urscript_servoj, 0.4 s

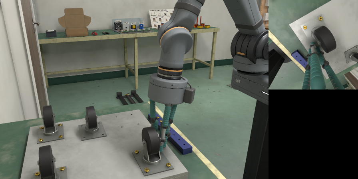R joints -26 19 26 129 -2 20 -107, 528 119 827, 14 4 -99, 95 29 14, 20. Torso joints 695. Base. Camera 754 651 1215, -26 -90 -36, -96 29 -2
servoj([-0.4601, 0.3239, 0.4542, 2.2449, -0.0299, 0.3469, -1.8731])
rq_move(216)
set_torso([0.695])
set_base([0.000, 0.000, 0.0000])

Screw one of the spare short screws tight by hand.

servoj([-0.3199, 0.1993, 0.4678, 2.2188, 0.1669, 0.4121, -2.6295])
set_base([0.000, 0.000, 0.0004])
